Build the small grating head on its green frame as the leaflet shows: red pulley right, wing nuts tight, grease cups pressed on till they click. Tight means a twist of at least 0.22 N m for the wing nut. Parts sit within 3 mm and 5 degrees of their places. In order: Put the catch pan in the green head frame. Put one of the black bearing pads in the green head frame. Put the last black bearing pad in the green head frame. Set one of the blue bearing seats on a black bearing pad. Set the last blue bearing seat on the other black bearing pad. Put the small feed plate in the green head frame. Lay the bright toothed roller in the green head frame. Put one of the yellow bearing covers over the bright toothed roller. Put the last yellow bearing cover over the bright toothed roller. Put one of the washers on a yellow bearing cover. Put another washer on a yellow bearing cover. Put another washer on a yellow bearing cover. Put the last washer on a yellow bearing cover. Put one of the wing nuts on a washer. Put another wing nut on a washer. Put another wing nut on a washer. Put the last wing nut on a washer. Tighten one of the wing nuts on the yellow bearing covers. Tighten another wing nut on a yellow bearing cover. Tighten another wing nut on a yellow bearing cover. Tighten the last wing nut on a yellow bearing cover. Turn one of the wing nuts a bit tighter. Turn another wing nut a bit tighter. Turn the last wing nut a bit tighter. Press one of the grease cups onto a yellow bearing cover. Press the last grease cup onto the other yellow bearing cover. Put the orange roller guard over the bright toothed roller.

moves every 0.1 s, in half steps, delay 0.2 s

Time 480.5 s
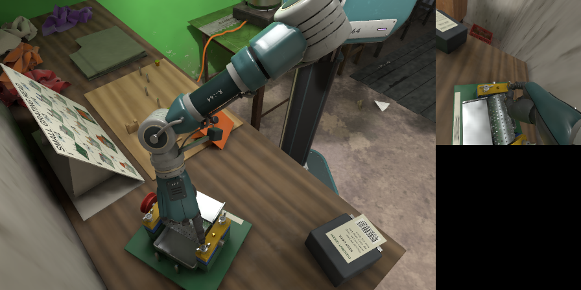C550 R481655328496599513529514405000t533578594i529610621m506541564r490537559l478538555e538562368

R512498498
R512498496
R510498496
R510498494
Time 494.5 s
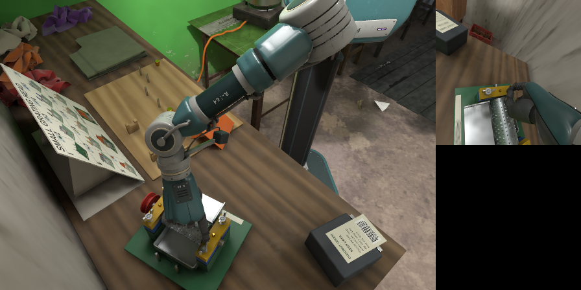C550 R484656327496599513528513405000t533578594i529602624m506541564r490537559l478538555e540562367

R508498490i501509497
R506498490i500507498
R502498490i500508497
R500498488i500508497
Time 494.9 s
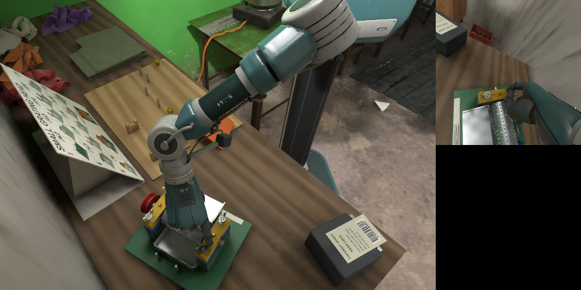C550 R485656325496599513529514405000t533578594i530604623m506541564r490537559l478538555e541563367

R498498488i500511495
R498498488i499513495
R502498502500500500500i498512496
Ri498513495
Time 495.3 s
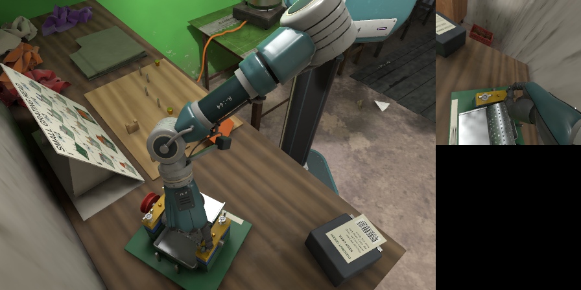C550 R485656324496599513529514405000t533578594i531602624m506541564r490537559l478538555e541564367

Ri497514494
Ri498514494
Ri497514495
Ri497514495
